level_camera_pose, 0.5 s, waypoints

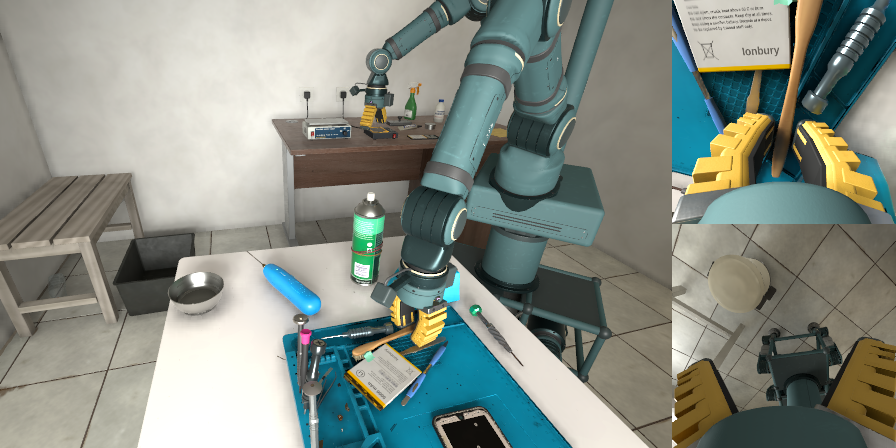R 132 246 1190, 0 100 0, 48 0 87, 87. L 135 400 425, -1 100 0, -51 0 86, 20. Camera 415, 1 46 89, 100 -3 0
R533562547500600500548500587087 L534600356499600500449500586020

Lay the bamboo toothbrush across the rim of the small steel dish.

L534601356500600500449500586010
